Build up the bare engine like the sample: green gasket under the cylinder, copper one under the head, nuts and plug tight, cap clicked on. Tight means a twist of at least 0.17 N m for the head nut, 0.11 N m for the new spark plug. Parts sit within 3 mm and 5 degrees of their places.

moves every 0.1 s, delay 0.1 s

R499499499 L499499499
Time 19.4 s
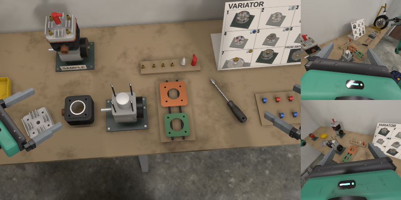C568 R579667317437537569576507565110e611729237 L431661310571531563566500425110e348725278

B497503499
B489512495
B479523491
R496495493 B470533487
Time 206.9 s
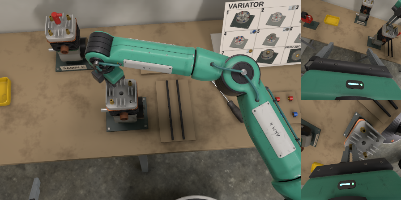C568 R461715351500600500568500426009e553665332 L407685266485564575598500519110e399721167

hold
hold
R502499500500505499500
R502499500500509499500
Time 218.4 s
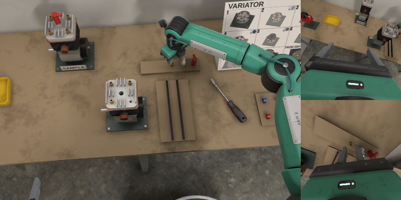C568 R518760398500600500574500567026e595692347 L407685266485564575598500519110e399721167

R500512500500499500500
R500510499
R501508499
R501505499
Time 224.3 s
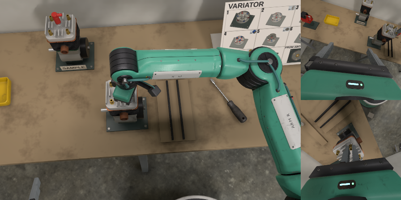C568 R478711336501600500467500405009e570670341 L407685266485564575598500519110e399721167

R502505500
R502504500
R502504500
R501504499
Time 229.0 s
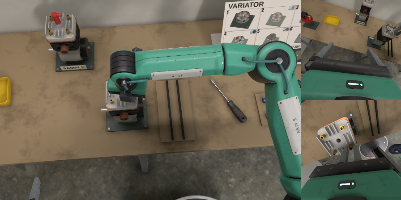C568 R478714336501600499600499496017e571653335 L407685266485564575598500519110e399721168

R501499500500439501500
R501499500500439500500
R501500500499439500500e497509502
R502500499499439500500
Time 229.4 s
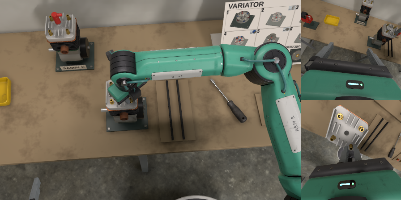C568 R478714336502600500567499574017e571658338 L407685266485564575598500519110e399721168

R502499499499438501500
R502499500499439501500
R502499500499439501500
R501499500500439501500
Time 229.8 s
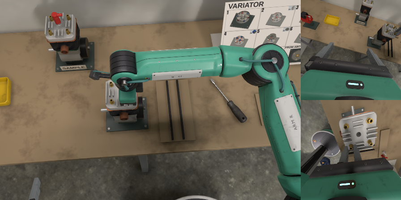C568 R478714336502600499486501599017e571662339 L407685266485564575598500519110e399721168

R502499500500439500500
R502499500499440500500e497507501
R501499499499439500500
R501499499499439501500
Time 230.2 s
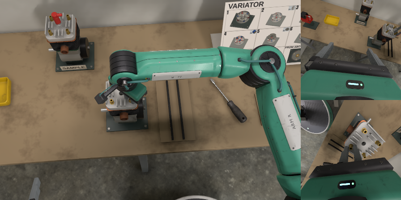C568 R478714336502600500415502553017e570666340 L407685266485564575598500519110e399721168

R502500499499439501500
R502499500499440501500
R502499500500440500500e497505500
R501499500500439500500
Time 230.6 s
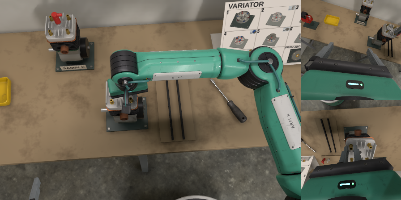C568 R478714336501600499402501480017e570670341 L407685266485564575598500519110e399721167

R501499500500438500500
R501500500499443500483
R502499500499464500500
R502499500500490500500
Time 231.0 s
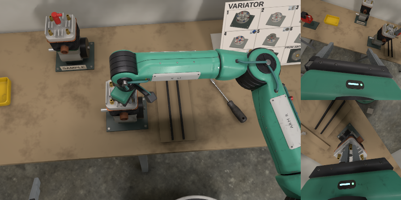C568 R478714336502600500458500409010e570672341 L407685266485564575598500519110e399721168

R502499500501522500500
R502499500501546500500e500494499
R502499500501558500500
R502499500501560500500
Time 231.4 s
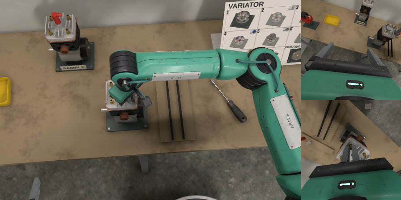C568 R478714336501600500435501424009e570671341 L407685266485564575598500519110e399721168

R502499499501561500500
R502499499501561499500
R502499499501561499500e498491497
R502499499501561499500
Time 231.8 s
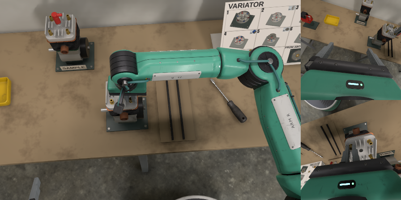C568 R478714336501600500401502512009e570669341 L407685266485564575598500519110e399721167

R502499499501561500500
R502499499501561500500
R502499499500561500500
R502499499500561500500e498491497
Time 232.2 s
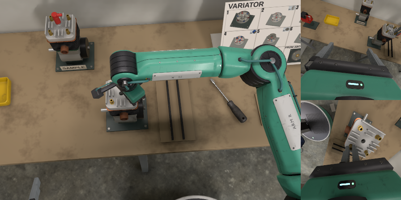C568 R478714336501600500446501584009e571665340 L407685266485564575598500519110e399721167

R502499499501561499500
R501499499501560499500
R501499499501561500500
R501499499501561500500
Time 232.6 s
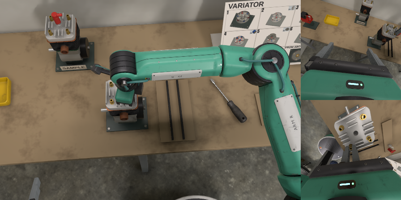C568 R478714336502600500529500596009e571661339 L407685266485564575598500519110e399721168

R501499499500561500500e499489496
R501499499500561500500
R501499499501561500500
R501499499501561499500
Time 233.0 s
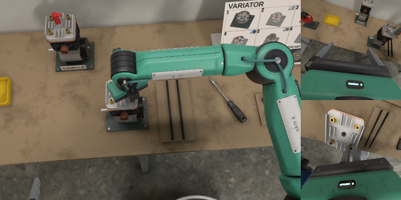C568 R478714336501600499587500549009e571657337 L407685266485564575598500519110e399721167

R501499499501561499500
R501499499501560499500e497487493
R501499499501560500500
R501499499500556500500
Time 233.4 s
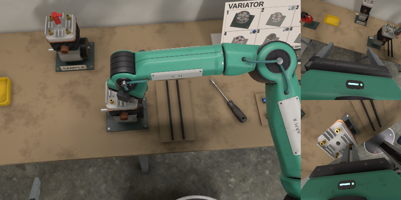C568 R478714336501600500589499455009e571652335 L407685266485564575598500519110e399721167

R501499499500537500500
hold
hold
R501499499500500500500
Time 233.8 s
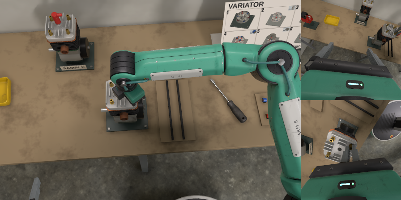C568 R478714336501600500562499421009e571648333 L407685266485564575598500519110e399721167

hold
hold
R501499499500500500514
R501499499499496500508
R502499500499475500500
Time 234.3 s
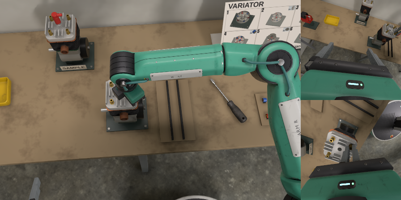C568 R478714336501600500561499421020e570648333 L407685266485564575598500519110e399721167

R502499500499453501500
R502499500499441501500
R502499500500439501500e499514506
R502499500500438501500
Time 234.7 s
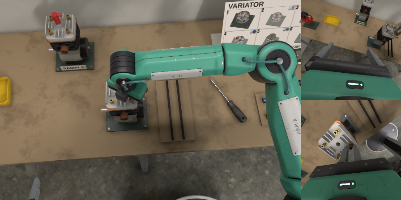C568 R478714336501600499593499464017e571653335 L407685266485564575598500519110e399721168

R502499499499438500500
R501500500499439500500e497511503
R501500500499440501500
R501499500500439501500
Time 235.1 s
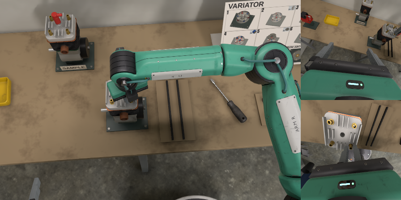C568 R478714336502600499587499549017e571657337 L407685266485564575598500519110e399721167

R502499500500439501500
R502499500499439500500
R502499500499439500500
R502500500499439501500e498508502
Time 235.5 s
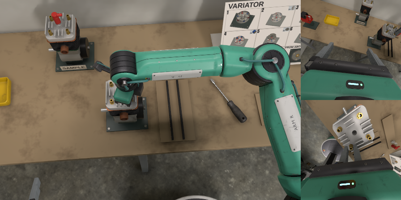C568 R478714336502600499519500598017e571662339 L407685266485564575598500519110e399721168

R502499499499439501500
R502499499500439501500
R501499499500440501500
R501499500499440500500
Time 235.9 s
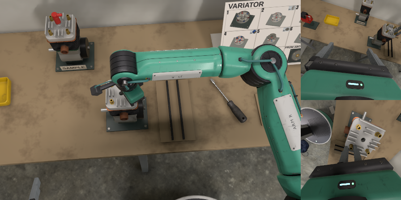C568 R478714336501600499445501584017e571665340 L407685266485564575598500519110e399721168

R501499500499439500500
R502500500499439500500
R502499500500439501500e498505501
R502499500500439501500
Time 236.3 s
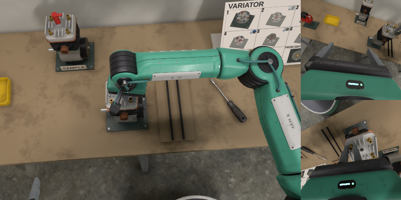C568 R478714336502600500400502501017e570669340 L407685266485564575598500519110e399721168

R502499499499439500500
R501500499499439500500
R501499500499444500483
R502499500500464500500
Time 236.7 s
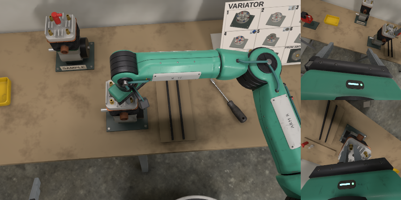C568 R478714336501600500435501424017e570672341 L407685266485564575598500519110e399721167

R502499500500490500500
R502499500501522500500
R502499500501546500500e498492498
R502499500501558500500
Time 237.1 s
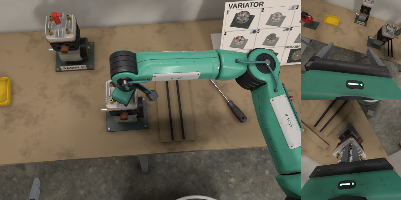C568 R478714336502600500450501413009e570672341 L407685266485564575598500519110e399721167

R502499500501560500500
R502499500501561500500
R502499500501561499500
R502499500501561499500
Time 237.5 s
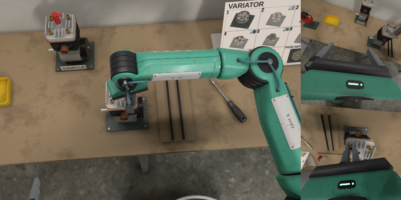C568 R478714336501600500402501479009e570669341 L407685266485564575598500519110e399721167

R502499500501561499500
R502499500501561500500e498490497
R502499500501560500500
R502499500501560500500
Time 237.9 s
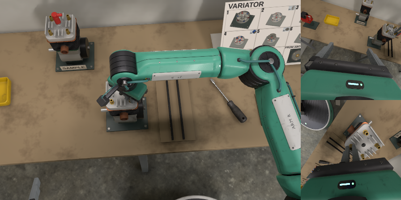C568 R478714336501600500422501562009e571666340 L407685266485564575598500519110e399721168

R502499500501561499500
R502499499501561499500
R502499499501561499500
R502499499501560500500e498488496
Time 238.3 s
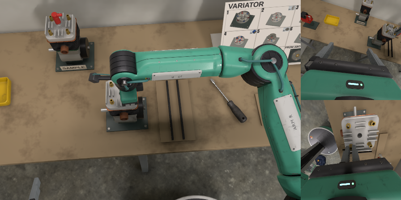C568 R478714336501600500497500600009e571663339 L407685266485564575598500519110e399721168

R502499499501561500500
R502499499501561500500
R502499499501561499500
R502499499500560499500
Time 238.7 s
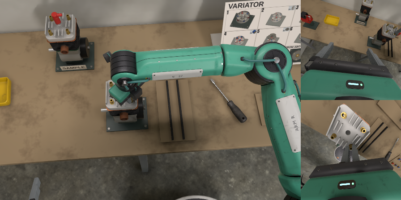C568 R478714336501600500575500566009e571658338 L407685266485564575598500519110e399721168

R501499499500560499500
R501499499501560499500
R501499499501561499500e496486493
R501499499501561500500
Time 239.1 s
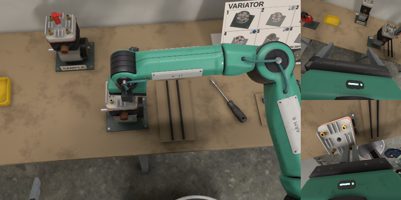C568 R478714336501600500599499486009e571654336 L407685266485564575598500519110e399721168

R501499499501556500500
R501499499500537500500
hold
hold
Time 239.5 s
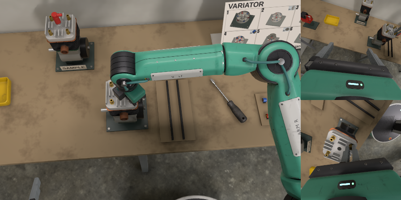C568 R478714336501600500563500423009e571649334 L407685266485564575598500519110e399721167

R501499499500500500500
hold
hold
R501499499499500500515
R501499499499496500508
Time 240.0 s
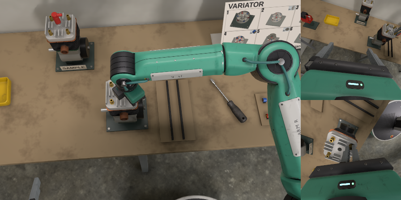C568 R478714336501600500561500421009e571649333 L407685266485564575598500519110e399721167

R501499499499476500500
R502499500500453501500
R502499501499441501500
R502500500499439500500e499513505
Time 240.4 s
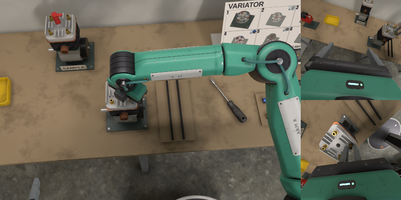C568 R478714336501600500589499455017e571651335 L407685266485564575598500519110e399721167

R502499500500439500500
R501499499500439501500
R502499500499439501500
R502500500499439500500
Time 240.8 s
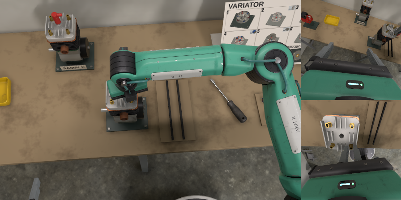C568 R478714336501600500592499539017e571656337 L407685266485564575598500519110e399721167

R502499500500439501500
R501499499499439501500e498509502
R502499500499439500500
R502499500500439500500
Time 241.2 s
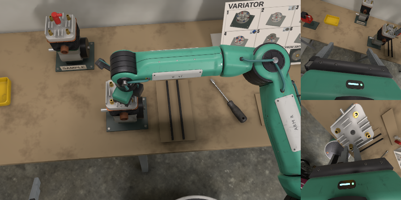C568 R478714336501600499529500596017e571661339 L407685266485564575598500519110e399721167

R502500500499439501500
R501499500499440501500
R501499500499439500500
R501499499500439500500e497507501
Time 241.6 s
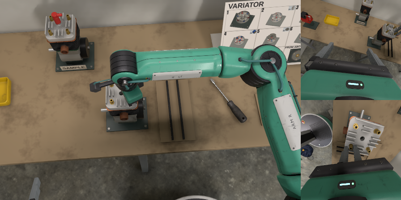C568 R478714336501600500446501584017e571665340 L407685266485564575598500519110e399721168

R502499499499439501500
R502500500499439501500
R502500500499439500500
R501499500500439500500
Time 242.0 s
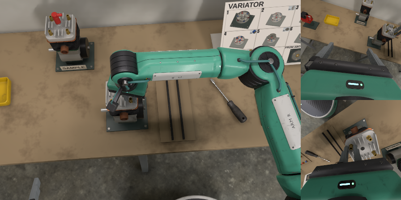C568 R478714336501600500401501512017e571668341 L407685266485564575598500519110e399721167

R501499499500439500500e497505500
R501499499499439501500
R502499499499439501500
R502499500499443500483
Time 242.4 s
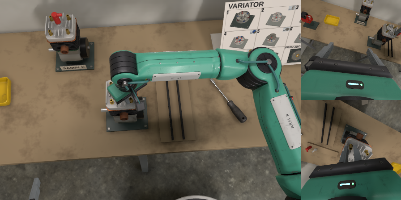C568 R478714336501600500427501432017e570671341 L407685266485564575598500519110e399721167

R502499500500464500500
R501499500500490500500
R501499500500522500500
R501499500501546500500e498493498
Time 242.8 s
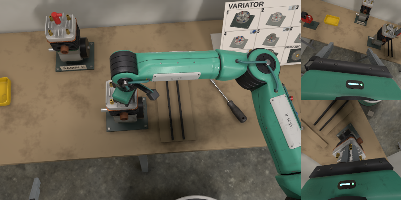C568 R478714336501600500458500409009e570673341 L407685266485564575598500519110e399721167

R501499500501558500500
R501499500501561500500
R502499500501562500500
R502499500501561499500
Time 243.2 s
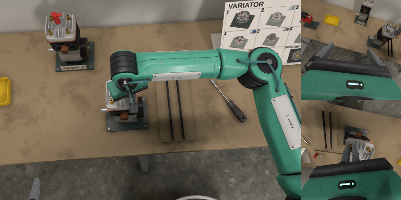C568 R478714336501600500405501469009e570670341 L407685266485564575598500519110e399721168

R502499500501561499500
R502499500501560499500e499490497
R502499500501561500500
R502499500501560500500
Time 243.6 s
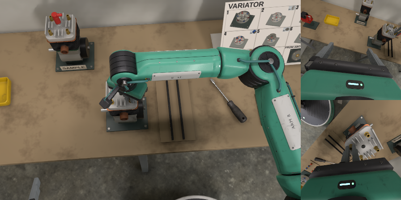C568 R478714336502600499415502553009e570667340 L407685266485564575598500519110e399721168

R502499500501561500500
R502499500501561499500
R502499500501562499500
R502499500501561499500
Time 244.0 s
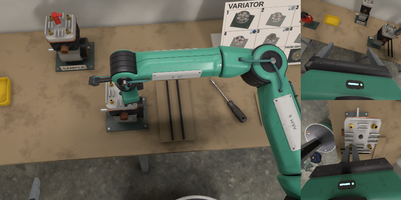C568 R478714336501600499486501599009e571664339 L407685266485564575598500519110e399721168

R502499499501561500500e498488496
R502499499501561500500
R502499499501561499500
R502499499501561499500
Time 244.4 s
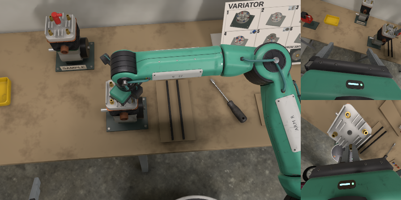C568 R478714336501600500567500574009e571660338 L407685266485564575598500519110e399721168

R502499499501561499500
R502499499500560500500
R502499499500561500500e497489495
R501499499501561499500
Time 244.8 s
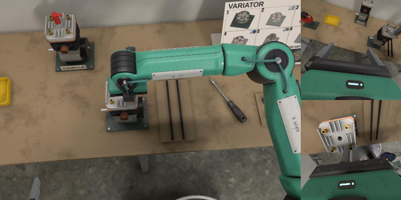C568 R478714336501600500600499497009e571656337 L407685266485564575598500519110e399721168

R501499499501561499500
R501499499500557499500
R501499499500536500500
R501499499500514500500
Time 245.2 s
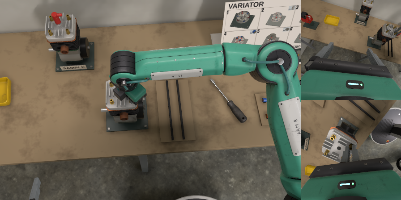C568 R478714336501600500565499424009e571651334 L407685266485564575598500519110e399721168

hold
hold
R501499499500500500514
R501499499500497500508
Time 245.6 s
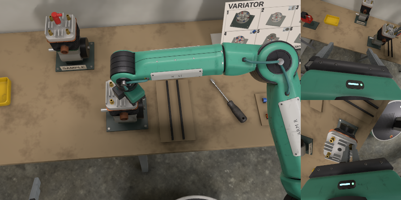C568 R478714336501600500561499421009e571650334 L407685266485564575598500519110e399721168

R501499499500476501500
R502499500499453501500e498509504
R502500500499441500500
R501499500499439500500
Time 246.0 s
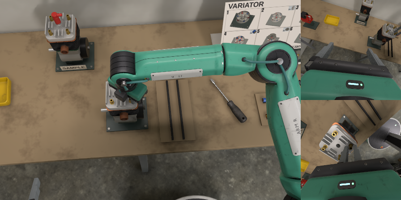C568 R478714336501600499589499454017e571651335 L407685266485564575598500519110e399721167

R501499499500438501500
R502499500499439501500
R502499500499439501500
R502500500499439501500
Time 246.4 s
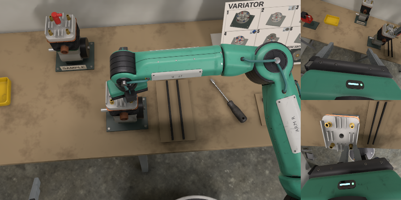C568 R478714336501600499592499539017e571657337 L407685266485564575598500519110e399721168

R502499500500439501500e498509503
R502499500500439501500
R501499499500440501500
R502500499499440500500
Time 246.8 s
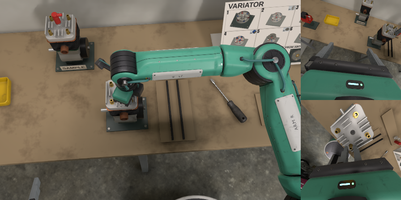C568 R478714336501600500529500596017e571661339 L407685266485564575598500519110e399721167

R501499500499440500500
R501499500499439500500
R501499500500439501500e498507501
R502499500499439501500
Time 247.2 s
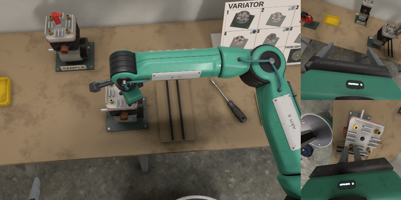C568 R478714336502600499446501584017e570666340 L407685266485564575598500519110e399721167

R502499500499439500500
R502500499499439500500
R501500499500439501500
R502499500500439501500
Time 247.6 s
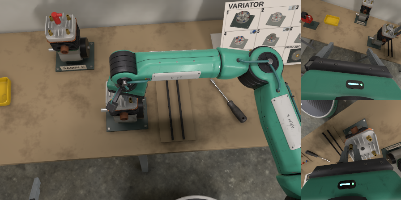C568 R478714336502600500401502512017e570669340 L407685266485564575598500519110e399721168

R502499500499439500500e497505500
R501499500499439500500
R501499499499440500500
R502499499499443500483
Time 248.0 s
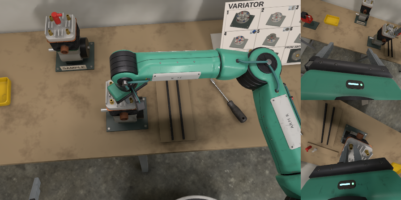C568 R478714336501600500427501432017e570671341 L407685266485564575598500519110e399721168

R502499500500464500500
R501499500500490501500
R501499500500522501500
R501499500501546500500
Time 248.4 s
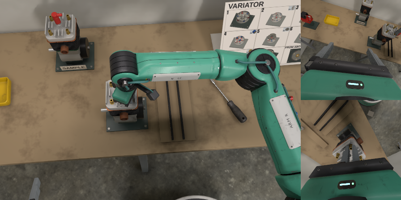C568 R478714336501600500457500410009e570673341 L407685266485564575598500519110e399721168

R501499500501558499500e499492498
R501499500501560500500
R502499500501561500500
R502499500501561500500
